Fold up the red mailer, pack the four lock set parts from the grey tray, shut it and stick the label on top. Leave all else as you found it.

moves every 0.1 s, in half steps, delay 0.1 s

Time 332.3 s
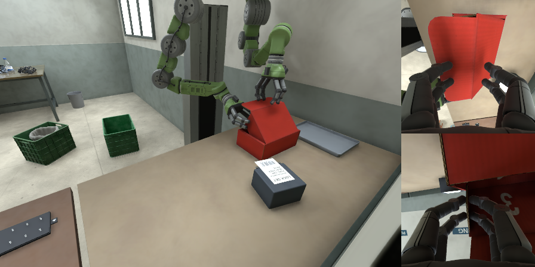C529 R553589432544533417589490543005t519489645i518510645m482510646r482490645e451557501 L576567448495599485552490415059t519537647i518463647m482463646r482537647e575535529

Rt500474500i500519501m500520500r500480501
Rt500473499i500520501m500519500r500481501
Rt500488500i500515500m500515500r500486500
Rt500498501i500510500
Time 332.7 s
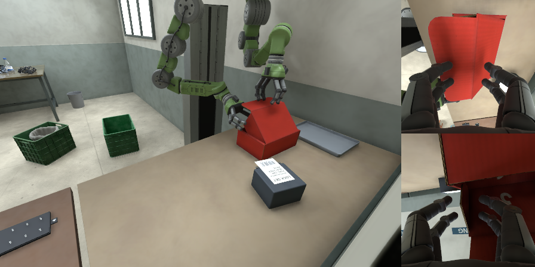C529 R553588432544533417589490544056t519459645i518531647m482531646r482468647e451557501 L576567449495599485552490415058t519537647i518463647m482463646r482537647e575535529

Rt500504501
hold
hold
R497500503499500501500
R496500504
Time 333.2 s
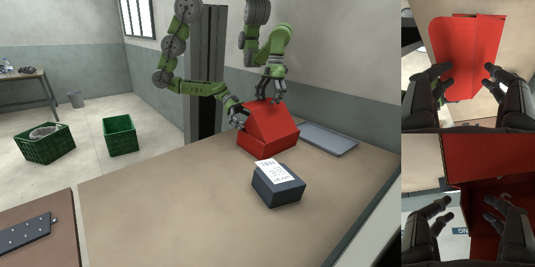C529 R553588432544533417589490544060t519462646i518538647m482538646r482462646e451556501 L576567449495599485552490415058t519537647i518463647m482463646r482537647e575535529

R496500504499498501500
R499498504499498501500
R499498504
R497498506500500503500
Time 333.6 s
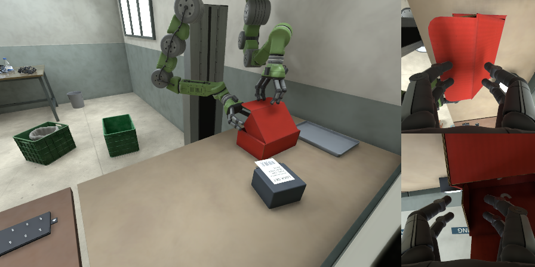C529 R552589433545533417589491544060t519462646i518538646m482538646r482462646e450556501 L576567449495599485552490415058t519537647i518463647m482463646r482537647e575535529

R496498504499500504500
R497498503
R497498503499498501500
R491494514499496501500
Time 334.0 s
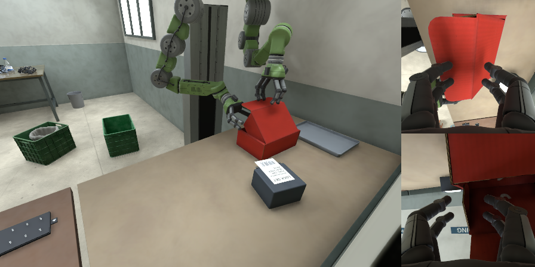C529 R552588434544533417589493545060t519462646i518538647m482538646r482462646e449556500 L576567449495599485552490415058t519537647i518463647m482463646r482537647e575535529

R480490528497496503500
R469486534499494507500
R462484530503494511500
R453490510513494521500
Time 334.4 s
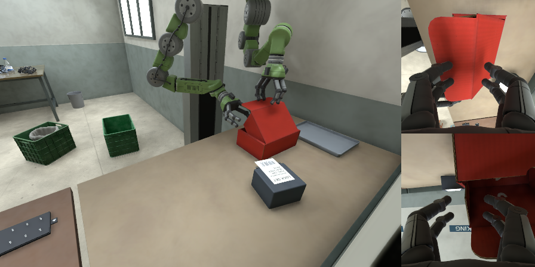C529 R548587438546533418588496548060t519462646i518538646m482538646r482462646e444553497 L576567449495599485552490415058t519537647i518463647m482463646r482537647e575535529

R446498489523492531500
R444498474528490534500e522474644
R456496465531492528500
R478496455532494521500
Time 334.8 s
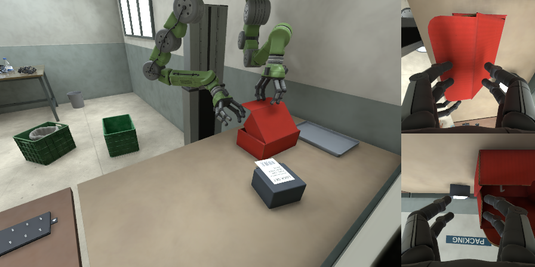C529 R537586437542553426585506552060t519462646i518538647m482538646r482462646e440547513 L576567448495599485552490415058t519537647i518463647m482463646r482537647e575535529

R490500448534494520500
R496500445537494520500
R510502428545498520500
R527504411552502519500
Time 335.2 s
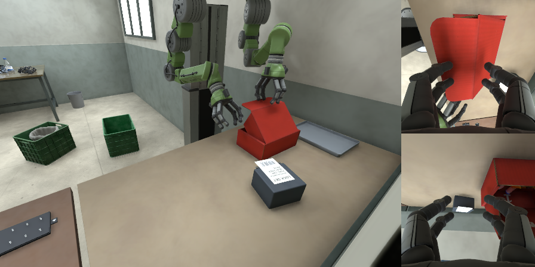C529 R533587427535575443582505557060t519462646i518538647m482538646r482462646e466555522 L576567449495599485552490415058t519537647i518463646m482463646r482537647e575535529

R547504400555504519500
R568506396554504517500 Li500500501
R582506396551504517500
R585506404547504519500
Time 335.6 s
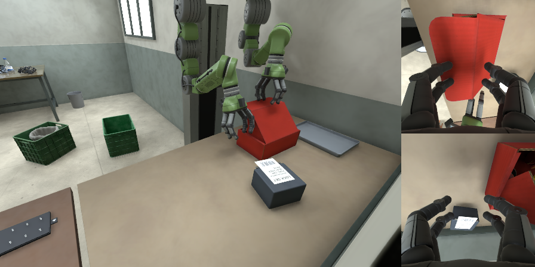C529 R544589405522595479583493555060t519462646i518538647m482538646r482462646e499559474 L576567448495599485552490415059t519537647i518463647m482463646r482537647e575535529

R585506418542504517500
R593512464530502510500 Li500501500
R605518512517502506500
R606526547 Li500501499
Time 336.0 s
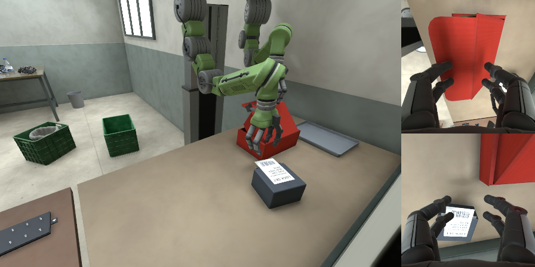C529 R560591391512599504585488551060t519462646i518538647m482538646r482462646e513548453 L576567448495599485552490415059t519537647i518462647m482463646r482537647e575535529

R599530560
R583540561
R568546554499500499500
R548548545 Li500499500
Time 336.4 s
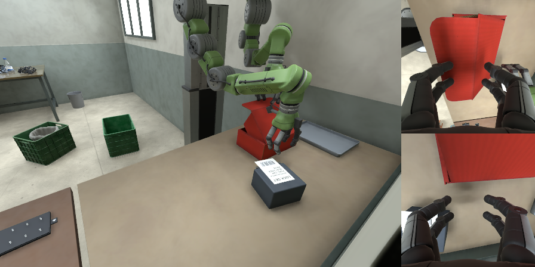C529 R581597401510599506586488550060t519462646i518538647m482538646r482462646e523545454 L576567449495599485552490415057t519537647i518464646m482463646r482537647e575535529

R532542538
R511530534 Li500499500
R497518528
R491510517
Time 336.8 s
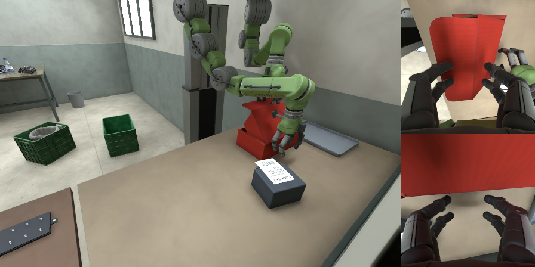C529 R588605409510599506586488550060t519462646i518538646m482538646r482462646e526546458 L576567448495599485552490415058t519537647i518463646m482463646r482537647e575535529

hold
hold
Li500499501
L497502503499500499500
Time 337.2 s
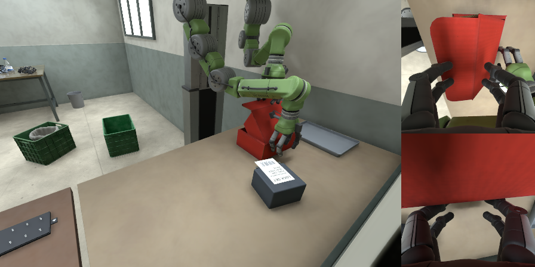C529 R587606411510599506586488550060t519462646i518538647m482538646r482462646e524548460 L576567449495599485552490415058t519537647i518463646m482463646r482537647e575535529

R500498506500498500500 L496512507493496496500
R500498508500496500500 L494524511486494491500
L496532507482494490500
L499538501480496489500
